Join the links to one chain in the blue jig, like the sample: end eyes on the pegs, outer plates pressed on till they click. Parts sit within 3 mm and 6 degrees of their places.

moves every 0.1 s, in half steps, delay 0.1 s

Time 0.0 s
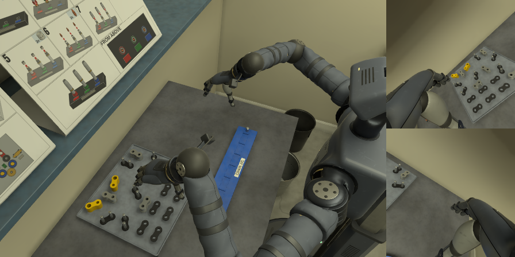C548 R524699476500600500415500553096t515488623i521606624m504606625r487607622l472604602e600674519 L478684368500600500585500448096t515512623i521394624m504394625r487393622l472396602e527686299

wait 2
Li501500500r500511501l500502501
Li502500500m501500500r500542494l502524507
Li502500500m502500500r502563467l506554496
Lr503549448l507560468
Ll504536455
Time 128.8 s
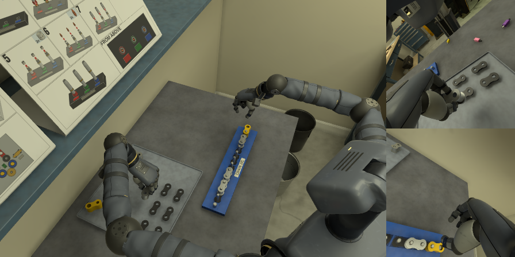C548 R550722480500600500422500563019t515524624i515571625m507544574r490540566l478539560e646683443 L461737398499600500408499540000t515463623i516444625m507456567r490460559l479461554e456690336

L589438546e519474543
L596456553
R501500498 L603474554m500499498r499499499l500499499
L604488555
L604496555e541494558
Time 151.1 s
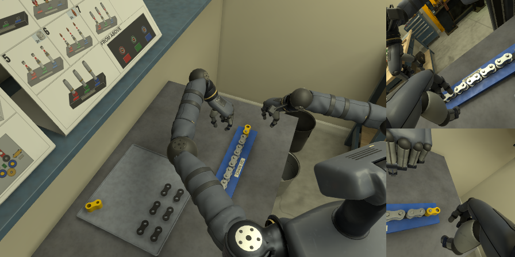C548 R574722469500600500455500589019t515524624i515571625m507544574r490540566l478539560e663681426 L526722460500600500407500537017t515476624i516431625m507457574r490459566l479461559e490684397

L493500496 B500500546
R495498497 B500500556
B500500564
R498500499 B500500570
R498500499 L498500499 B500500575
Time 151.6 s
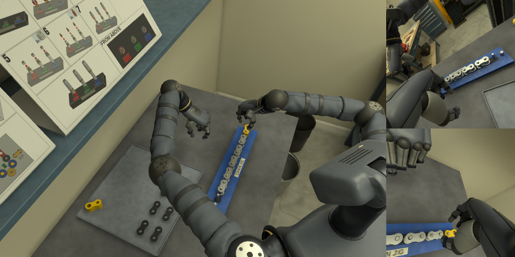C548 R547722463500600500439500579019t515524624i515571625m507544574r490540566l478539560e642681437 L501722446500600500402500520017t515476624i516431625m507457574r490459566l479461559e477684377

B500500577
B500500578
B500500576
B500500572
B500500566
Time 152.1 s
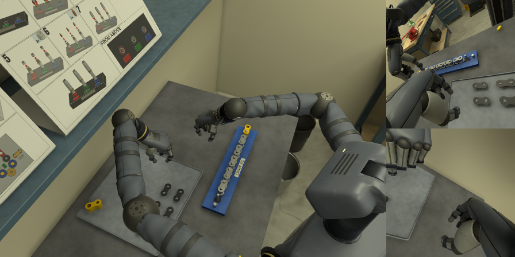C548 R507722445500600500419501559019t515524624i515571625m507544574r490540566l478539560e606681448 L468722415500600500400500491017t515476624i516431625m507457574r490459566l479461559e465684343

B500500559
B500500550
L503498502 B500500539
R503500502 B500500527
B500500515
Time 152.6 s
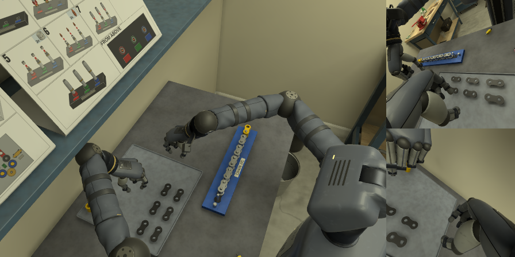C548 R482722425501600500409501541019t515524624i515571625m507544574r490540566l478539560e579681448 L451722388500600501404500471017t515476624i516431625m507457574r490459566l479461559e463684317

R504500505 L504500505
L502500504
hold
hold
hold
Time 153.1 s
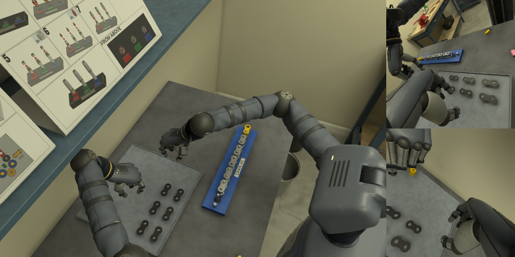C548 R480722423500600500408500538019t515524624i515571625m507544574r490540566l478539560e576681448 L449722385500600500405500468017t515476624i516431625m507457574r490459566l479461559e463684314

R495518488 Lt500501500i499499500
R490538478500502500500
R481560464500504500500 Li500499500
R476576457500504500500
R477584455500504500500
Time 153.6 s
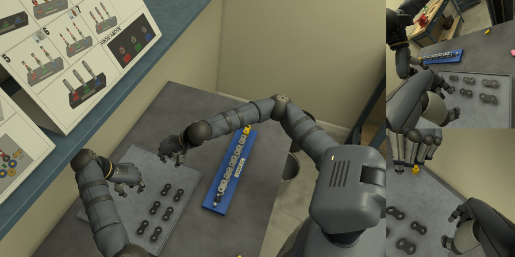C548 R478730418500600500408501540019t515524624i515571625m507544574r490540566l478539560e572685447 L449722385500600500405500468018t515476624i515430625m507457574r490459566l479461559e463684314

R482580462502504501500e471538479
R490564478e483530486
R496544491e492518493
R501524498
hold
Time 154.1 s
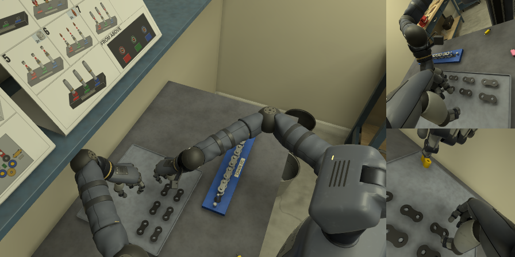C548 R474749410501600500409500542019t515524624i515571625m507544574r490540566l478539560e566694442 L449722385500600500405500468018t515476624i515430625m507457574r490459566l479461559e463684314

hold
hold
hold
R500512500
R498526499499502502500
R498532499
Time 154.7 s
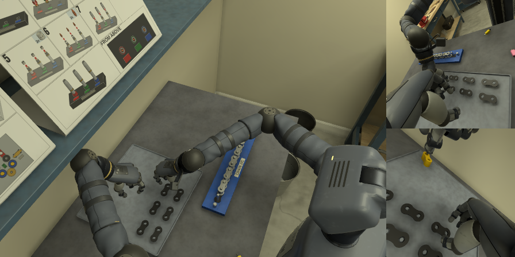C548 R474750410500600500409500542019t515524624i515571625m507544574r490540566l478539560e566694442 L449722385500600500405500468018t515476624i515430625m507457574r490459566l479461559e463684314

R498530499
R498522499
R500514500
R500508500
hold
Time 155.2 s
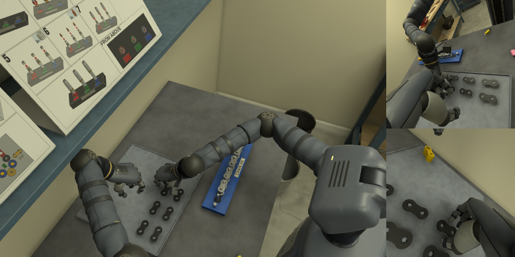C548 R474757410500600500410500543019t515524624i515571625m507544574r490540566l478539560e566699441 L449722385500600500405500468018t515476624i515430625m507457574r490459566l479461559e463684314

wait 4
R501498498
hold
hold
hold
Rt500505500i500496500
hold
Ri500496500
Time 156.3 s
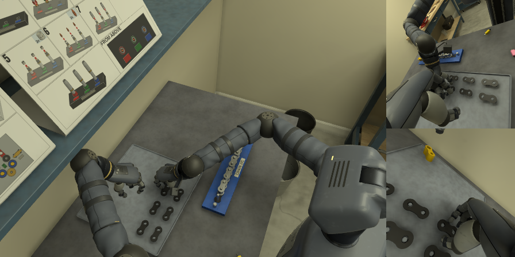C548 R474757410499600500410500543015t515526624i515569625m507544574r490540566l478539560e566699441 L449722385500600500405500468018t515476624i515430625m507457574r490459566l479461559e463684314

Rt500504500i500496500
Ri500496500
Rt500503500i500496500
Rt500503500i500498500
Rt500502499i500497499
Rt501506498i501493498m500500498r500500498l500500498
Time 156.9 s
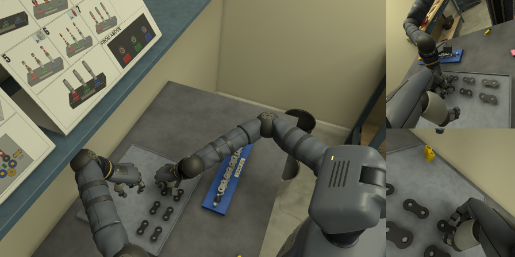C548 R474757410499600500410500543008t515531624i515564626m507544574r490540566l478539560e566699441 L449722385500600500405500468018t515476624i515430625m507457574r490459566l479461559e463684314

Rt501509497i501490497m500500497r500500497l501500497
R500486500m500500497r500500497 L490500501500492500500
R500462500m500500497r500500497l501501497 L472500505500480500500
R514438508m500500497r500500497 L454500508500464500500
R537422524m500500497r500500497l500500498e536454530 L441500510500446500500
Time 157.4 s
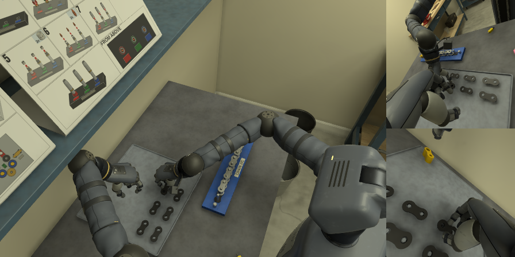C548 R474755410499600500410500543007t515532624i515563625m507544571r490540563l479539557e566697441 L448722385500600500407500464018t515476624i515430625m507457574r490459566l479461559e463684314

R559414538498498499500m500500497r500500497l500500498e562450540 L434502511500436500500
R574416547e578456540 L437506510502432501500
R580422550501498498500m500500497r500501498l500501498e584458539 L441512510501430503500
R579430547501498498500e583464532 L445522508499430502500
R565442539m500500497r500501498l500501498e572476523 L447526509500430500500
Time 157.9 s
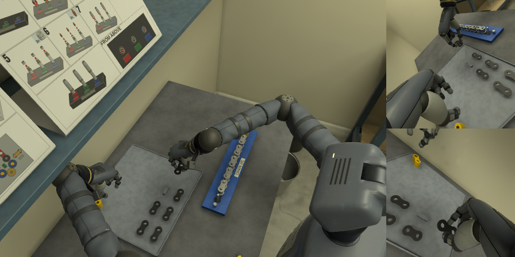C548 R489732420499600500409499542007t515532624i515563625m507544566r490540558l479540553e582685451 L430724388500600500444500417018t515476624i515430625m507457574r490459566l479461559e461684309

R545454530 L448528510502430501500
R529476519 L451538509501428503500
R512488507m499501499r499501499l500501499 L452544507502428501500
L454550508502432501500
L456556509502436501500
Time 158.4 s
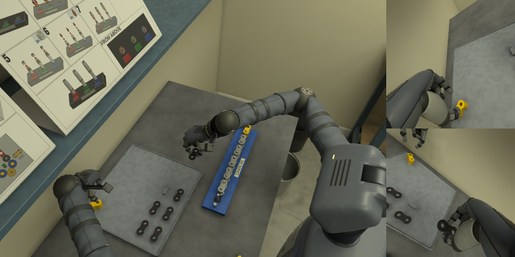C548 R500722427500600500409500541007t515532624i515563625m507544563r490541556l478541551e594681454 L416732390501600499506499400018t515476624i515430625m507457574r490459566l479461559e460687302

L467556509501450503500e500510507
Re503496499 L484552504499472502500e502510508
L493536500e503510502
L498516499
L501504498502500501500
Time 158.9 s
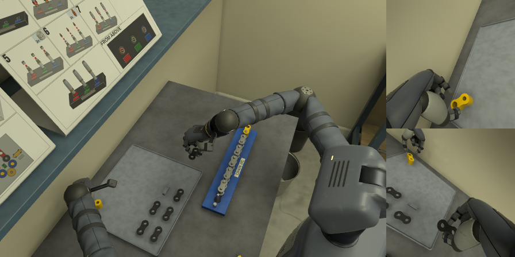C548 R500722427500600500409500541007t515532624i515563625m506545562r490542556l478542551e594681454 L409746392500600499542499409018t515476624i515430625m507457574r490459566l479461559e460690303

hold
hold
L501516503
L500532504
L501540503500498500500
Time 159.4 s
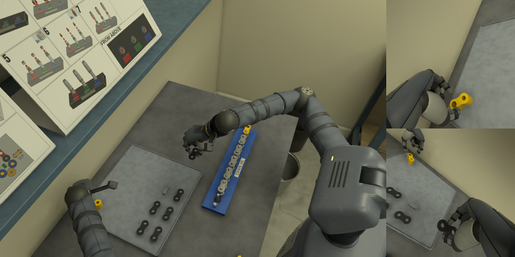C548 R500722427500600500409500541007t515532624i515563625m506545562r490542556l478542551e594681454 L409747392500600500542500409018t515476624i515430625m507457574r490459566l479461559e460691303

L501538503
L502530501
L500518500
L498510499
R500500500
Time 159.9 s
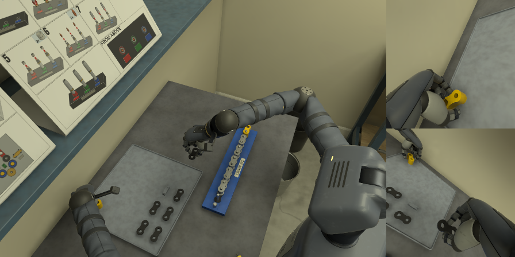C548 R500722427500600500409500541007t515532624i515563625m506545562r490542556l478542551e594681454 L409756392500600500543500410018t515476624i515430625m507457574r490459566l479461559e461696304

hold
hold
Lt500497500i499503500
Lt500496500i499504500
Lt500496500i500504500
Lt500497500i500505500
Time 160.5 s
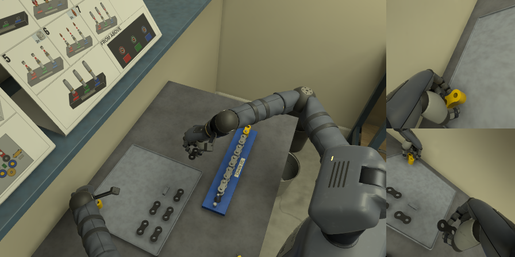C548 R500722427500600500409500541007t515532624i515563625m506545562r490542556l478542551e594681454 L409757392500600500543500410014t515473624i515433625m507457574r490459566l479461559e461696304

Lt500497500i500505500
Lt500497500i501505500
Rt500508498r500501500 Lt500497500
Lt500501500i500502499
Lt500496499i500506498r500500499l500500499
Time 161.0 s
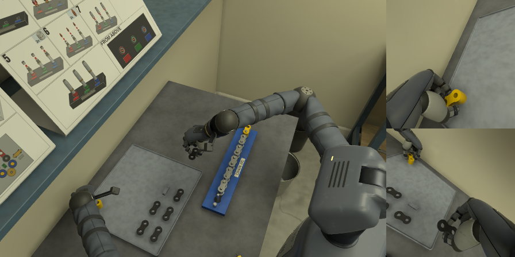C548 R500722427500600500409500541007t515532624i515563625m506545562r490542556l478542551e594681454 L409757392500600500543500410009t515470624i516437626m507457574r490459566l479461559e461696304

L503500499t501492498i501510497m500500497r500500497l500500497
R503500502 L503496499t501491498i502510497l501500497
R519500515 L501474498i502510497m500500497r500500497
R536498534500498500500 L503448499t501491498m500500497r500500497l501499498
R558498556 L518418501499496502500m500500497l501499498e489450482
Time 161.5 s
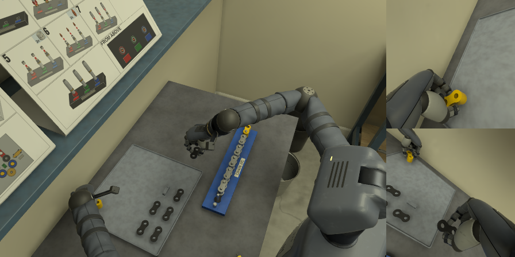C548 R502722429500600500409500541007t515531624i515563625m506545562r490543556l478542551e596681455 L409753392500600500543500410008t515470624i516439625m507456570r490459562l479461556e461695304

R575498570 L537402503499492502500m500500497r500500497l500500498
R586498579 L562402501500488500500m500500497l500500498
R587500582500498500500 L583414499499486497500m500500497r500499497l500500498
R587500582 L596426502498482499500
R586500584 L605440502500480500500m500499497r500499498l500499498e501446482
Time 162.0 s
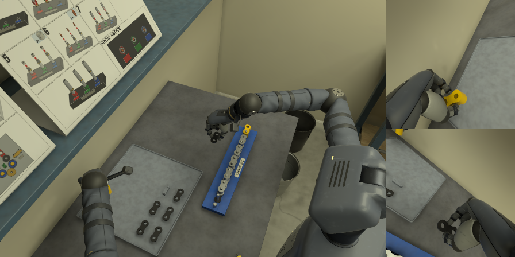C548 R523722450500600500408500540007t515531624i515563625m506545562r490543556l478542551e622683455 L424730393500600500551500414007t515470624i516439625m507456565r490459558l479460553e458681295

R582500579 L615460504500478500500
R575500570500498500500 L620476504499478497500r499499498
R556498555 L622490505499478497500
R536498537 L622496505498476499500
R518500517 L623500503498476499500
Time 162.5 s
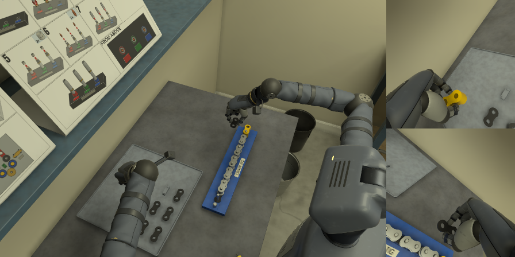C548 R542722468500600500408500539007t515531624i515563625m506545562r490543556l478542551e642683449 L455722394500600500568500427008t515470624i516439625m507455563r490458556l478459551e459671294

R506500506 L623500503498476499500e515480559
L623500503500476500500e520476569
L623500503500476500500e527476578
L622508505498478499500
L622516505498480499500
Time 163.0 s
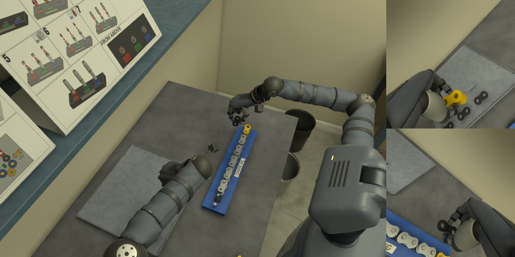C548 R543722469500600500408500539007t515531624i515563625m506545562r490543556l478542551e644683448 L488723395499600500583501444008t515470624i516439625m507455563r490458556l478459551e464666310

L617532505498480499500
L609546503498482499500e552518594
L596556502499484497500e550526582
L580560502501488498500
L548556500500492500500
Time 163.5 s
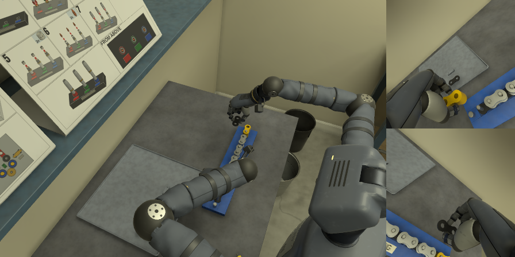C548 R543722469500600500408500539007t515531624i515563625m506545562r490543556l478542551e644683449 L517734396500600500591500458008t515470624i516439625m507455563r490458556l478459551e476669335

L519546499
L503526499t502490497r500499500l500499500
hold
hold
hold
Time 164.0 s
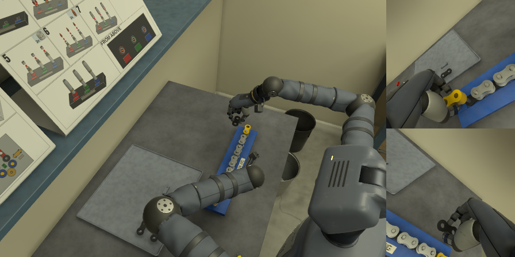C548 R543722469500600500408500539007t515531624i515563625m506545562r490543556l478542551e644683449 L521742396500600500592500461008t516470624i516439625m507455563r490457556l478458551e480676341

L502498501501498498500
L499498502
L499502502501498498500
L500506500
L500510500
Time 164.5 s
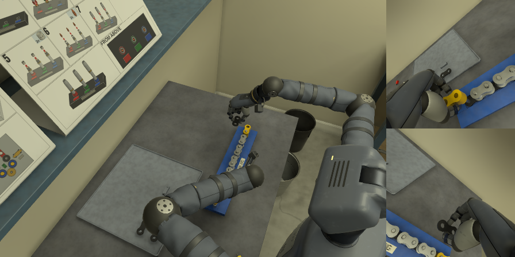C548 R543722469500600500408500539007t515531624i515563625m506545562r490543556l478542551e644683449 L521743396501600500592499462008t516470624i516439625m507455563r490457556l478458551e480676341

L500508500
L500506500
L501506498
hold
hold
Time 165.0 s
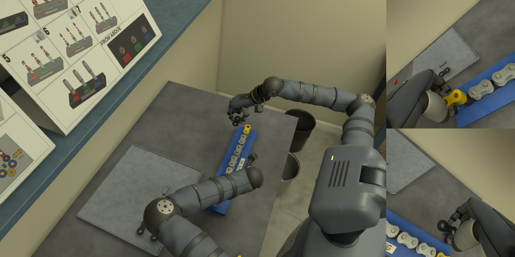C548 R543722469500600500408500539007t515531624i515563625m506545562r490543556l478542551e644683449 L521745396501600500592499462008t516470624i516439625m507455563r490457556l478458551e480678341

L500498500
hold
L500500500
L500506500
L500512500500502500500
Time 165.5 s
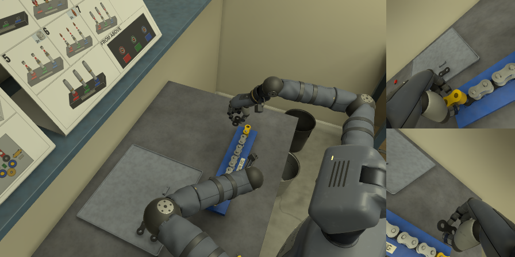C548 R543722469500600500408500539007t515531624i515563625m506545562r490543556l478542551e644683449 L521745396501600500592499462008t516470624i516439625m507455563r490457556l478458551e480678341

L498516499
L498516499
L501516498
L501516498
L500514500e500502500
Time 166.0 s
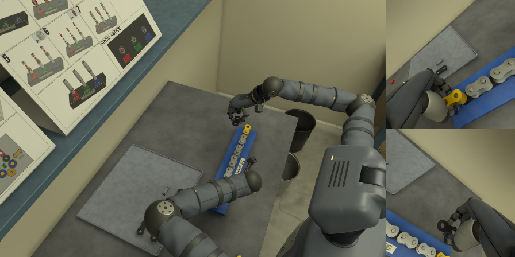C548 R543722469500600500408500539007t515531624i515563625m506545562r490543556l478542551e644683449 L521750396501600500592499461008t516470624i516439625m507455563r490457556l478458551e480680342

Re503494499 L500512500e502500501
L500508500
L500504500
hold
hold
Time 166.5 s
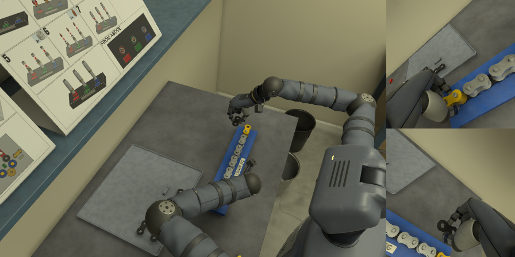C548 R543722469500600500408500539007t515531624i515562625m506545562r490543556l478542551e644683448 L521753396501600500592499461008t516470624i516439625m507455563r490457556l478458551e481681342

L501500498t500493498i500507498
Lt500498499i500502499
Lt500501500i500499500
Lt500502500i500498500
Lt500503500i500497500
Lt500504500i500496500
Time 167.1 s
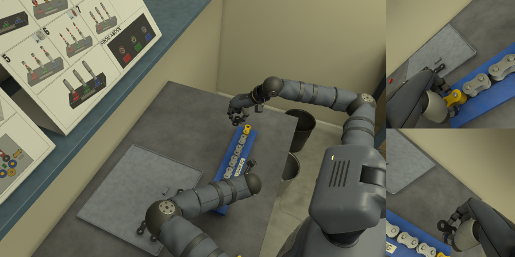C548 R543722469500600500408500539007t515531624i515562625m506545562r490543556l478542551e644683448 L521753396501600500592499461010t516471624i516437625m507455563r490457556l478458551e481682342

Lt500504500i500494500m500499503r500502503l501502502
Lm500502507r500503504l500501503
Lt499502500m500502508r500502506l501502505
Lm499501507l500500504
R502502501 L500494500l500500502
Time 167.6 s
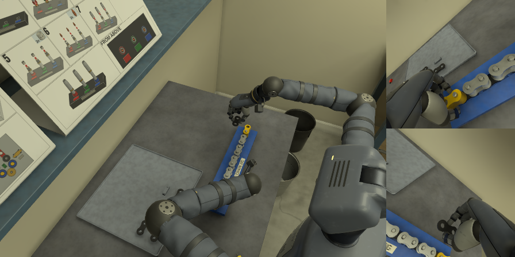C548 R543722469500600500408500539007t515531624i515562625m506545562r490543556l478542551e644683448 L521753396501600500592499461017t516476624i516430625m507457569r490460561l478460554e481682342

R512514507 L500472500r500500502l500500502
R525530512 L495446497m500499501r500500502
R539548520501502498500 L478422485500502500500r500500502
R548560525 L460406470m500500501r500500502l501500501e464438447
R544568523501500498500 L443406458499502502500e456434429
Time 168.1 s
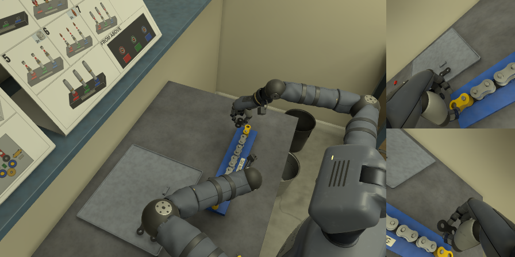C548 R548728472501600500408501539007t515531624i515562625m506545562r490543556l478542551e648684447 L519742395501600500592499461019t515477624i516430625m506456573r490460565l478460558e478676339

R534566517502500497500 L436418454l500500501
R520556509 L447438463l500501501
R507540504 L464458475
R503522502 L483478490
hold
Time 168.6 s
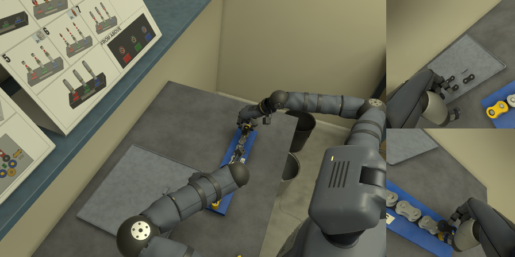C548 R556744476503600501408502539007t515531624i515562625m506545562r490543556l478542551e653685444 L506723385500600500592500460019t515477624i516430625m506457574r490460566l478461560e469664322

R500500500 L500500500
hold
hold
hold
hold
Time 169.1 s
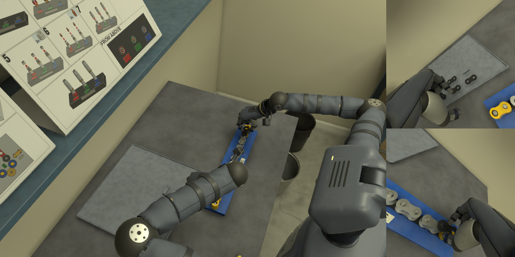C548 R556745476503600501408502539007t515531624i515562625m506545562r490543556l478542551e653685444 L505722385500600500592500460019t515477624i516430625m506457574r490460566l478461560e469663321

L500500500
R498500499
hold
Rt502509498r500501500
hold
R500502500498502499500 L500500500
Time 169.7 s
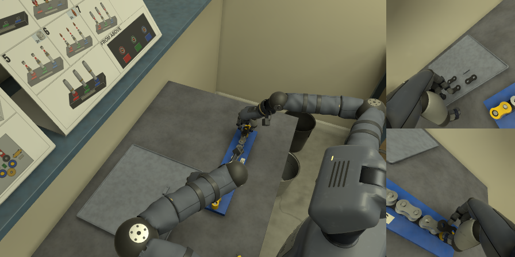C548 R555745476503600501408502539007t515532624i515563625m506545562r490543556l478542551e653685444 L505722385500600500592500460019t515477624i516430625m506457574r490460566l478461560e469664321

R501506498498506499500
R499510497499506497500
R501510498
R500506500
R500504500
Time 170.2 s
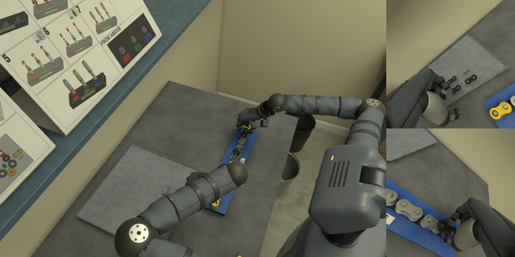C548 R556747476504600500409504542007t516532624i515563625m506545562r490543556l478542550e652686445 L505722385500600500592500460019t515477624i516430625m506457574r490460566l478461560e469664321

R500504500
hold
hold
hold
R498504496513496494500
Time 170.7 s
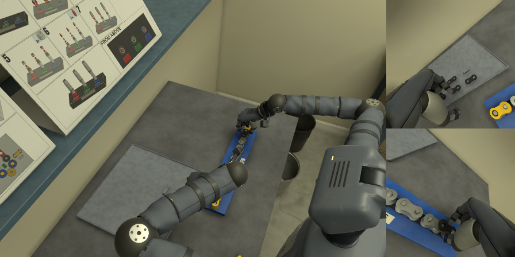C548 R556748476504600500409504542007t516532624i515563625m506545562r490543556l478542550e652686445 L505722385500600500592500460019t515477624i516430625m506457574r490460566l478461560e469664321

R497506494524494486500
R499506495520496489500t500508498
hold
R500502500
hold
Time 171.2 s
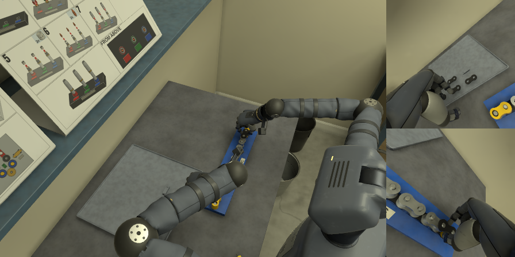C548 R555748476510599513408504540007t515531624i515563625m506545562r490543556l478542550e651686445 L505722385500600500592500460019t515477624i516430625m506457574r490460566l478461560e469664321

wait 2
Rt500504499i501496499
Rt501500500i500501500
Rt500499500i500502500
Rt500497500i500503500
Rt500496500i500503500
Rt500494500i500504500m500500502r500499502l500499501
Ri500504500m500499506r500500504l501498505
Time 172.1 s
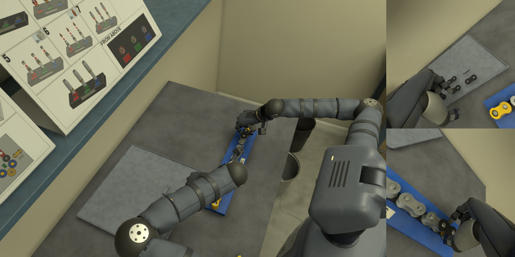C548 R556749476510599513408504540013t515528624i515566625m506545562r490543556l478542550e650686445 L505722385500600500592500460019t515477624i516430625m506457574r490460566l478461560e469664321

Rr500499504l500499504
Rm500500506l501498504
Rm500500503r500497504l500499504
R500486500m500500502r500498504l501499504 L485500494
R498464499m500500502r500499504 L460500486
